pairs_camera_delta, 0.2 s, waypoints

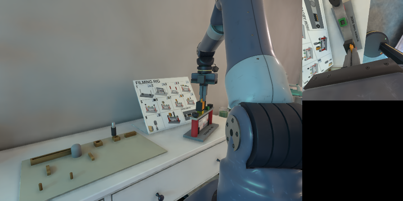R 249 -10 803, 1 98 22, 80 12 -59, 3. Base. Camera 1263, -1 -98 -21

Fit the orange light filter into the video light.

position x=+0 y=+14 z=+2 rotation rx=-0.2 ry=+0.0 rz=+0.1 grip=-3
